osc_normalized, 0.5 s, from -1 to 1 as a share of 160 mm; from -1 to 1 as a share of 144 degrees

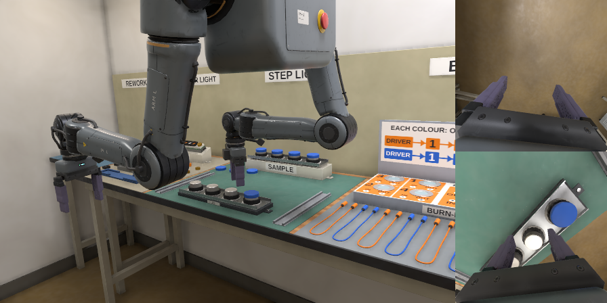R 308 -280 84, 0 0 -100, -74 67 -1, 67. L 500 200 132, 0 0 -100, 0 100 0, 94. Base. Camera -388 714 450, 58 -79 -21, -81 -58 -6

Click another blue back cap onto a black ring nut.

[0.000, 0.000, 0.000, 0.000, 0.000, 0.000, -0.42, 0.000, 0.000, 0.000, 0.000, 0.000, 0.000, -1.00, 0.706, -0.272, 0.001]
